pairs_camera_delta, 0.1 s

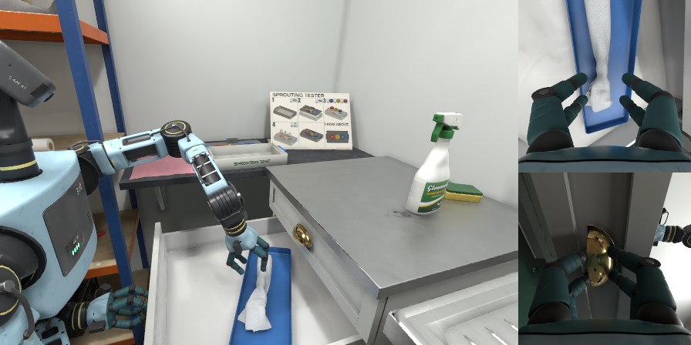R -302 353 684, 94 -3 33, 10 -93 -36, 12, tips 19 -19 130, 19 10 129, -19 10 129, -19 -18 130. L -18 260 724, 31 84 45, 95 -22 -24, 46, tips 19 31 131, 19 -31 131, -19 -34 131, -19 31 131. Base. Camera 1254, 3 -92 -38

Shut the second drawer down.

R: position x=-2 y=+0 z=+1 rotation rx=-0.2 ry=-0.6 rz=+0.6 grip=-11 thumb thumb_x=+0 thumb_y=+13 thumb_z=-5 index index_x=+0 index_y=-21 index_z=-11 middle middle_x=+0 middle_y=-21 middle_z=-11 ring ring_x=+0 ring_y=+21 ring_z=-10 | L: position x=-15 y=-56 z=-28 rotation rx=+0.1 ry=-0.1 rz=+0.4 grip=-1 thumb thumb_x=+0 thumb_y=+0 thumb_z=+0 index index_x=+0 index_y=+0 index_z=+0 middle middle_x=+0 middle_y=+2 middle_z=+0 ring ring_x=+0 ring_y=+0 ring_z=+0 | base forward=+0 left=+0 turn_left=+0.0
